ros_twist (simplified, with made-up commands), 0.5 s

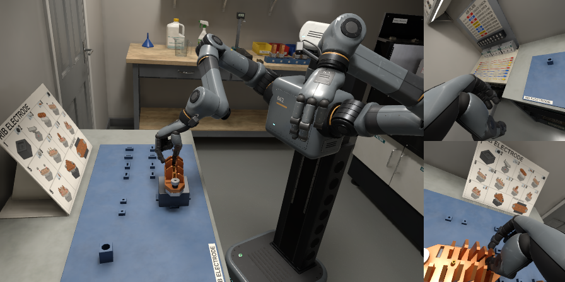R 620 -24 128, 5 15 -99, 71 -70 -7, 5, tips 16 31 123, 25 61 125, 6 45 64, -14 42 56. L 473 355 375, -1 0 -100, -88 -47 1, 35, tips 17 -21 124, 26 -72 125, 6 -72 124, -13 -40 67. Base. Camera 991 779 650, -49 -74 -45, -85 51 9

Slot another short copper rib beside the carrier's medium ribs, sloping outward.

right_twist: {linear: {x: 0.003, y: -0.002, z: 0.024}, angular: {x: 0.00, y: 0.00, z: 0.00}}
right_gripper: {position: 0.010}
right_thumb: {thumb_x: -0.003, thumb_y: -0.013, thumb_z: 0.002}
right_index: {index_x: 0.000, index_y: 0.012, index_z: 0.002}
right_middle: {middle_x: 0.000, middle_y: 0.000, middle_z: 0.000}
right_ring: {ring_x: 0.000, ring_y: 0.000, ring_z: 0.000}
left_twist: {linear: {x: 0.000, y: 0.000, z: 0.000}, angular: {x: 0.00, y: 0.00, z: 0.00}}
left_gripper: {position: 0.035}
left_thumb: {thumb_x: 0.000, thumb_y: 0.000, thumb_z: 0.000}
left_index: {index_x: 0.000, index_y: 0.000, index_z: 0.000}
left_middle: {middle_x: 0.000, middle_y: 0.000, middle_z: 0.000}
left_ring: {ring_x: 0.000, ring_y: 0.000, ring_z: 0.000}
cmd_vel: {linear: {x: 0.000, y: 0.000}, angular: {z: 0.000}}
